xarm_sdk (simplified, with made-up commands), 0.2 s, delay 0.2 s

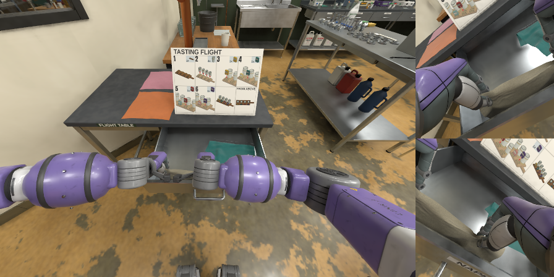R 421 18 805, 0 0 -100, 100 0 0, 0, tips 14 35 126, 22 48 125, 4 50 125, -12 47 122. L 423 177 806, 0 -1 -100, -100 1 0, 0, tips 16 -40 125, 22 -53 126, 4 -49 127, -13 -47 122. Base. Head 0 50. Camera 155 0 1331, 64 0 -77, 0 -100 0
right.set_servo_cartesian([420.8, 17.7, 805.3, 180.0, 0.1, 89.8])
right.set_gripper_position(0)
right.move_thumb(14.1, 35.0, 125.5)
right.move_index(21.8, 48.0, 124.8)
right.move_middle(3.7, 50.4, 125.4)
right.move_ring(-12.4, 46.8, 121.9)
left.set_servo_cartesian([422.8, 176.6, 806.1, 179.9, -0.3, -90.4])
left.set_gripper_position(0)
left.move_thumb(15.9, -39.7, 125.2)
left.move_index(21.9, -53.1, 126.1)
left.move_middle(3.5, -49.2, 126.6)
left.move_ring(-12.8, -47.1, 121.8)
base.move(0.0, 0.0, 0.0)
head.move(-0.1, 49.9)

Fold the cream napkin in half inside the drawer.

right.set_servo_cartesian([446.0, 17.5, 798.9, 180.0, 0.0, 89.8])
right.move_thumb(15.8, 50.4, 120.9)
right.move_index(20.5, 41.9, 122.8)
right.move_middle(4.0, 47.4, 124.0)
left.set_servo_cartesian([448.0, 176.4, 799.6, 180.0, -0.3, -90.4])
left.move_thumb(16.5, -54.3, 120.6)
left.move_index(20.7, -44.6, 123.0)
left.move_middle(4.2, -44.0, 123.9)
left.move_ring(-12.8, -47.0, 121.8)
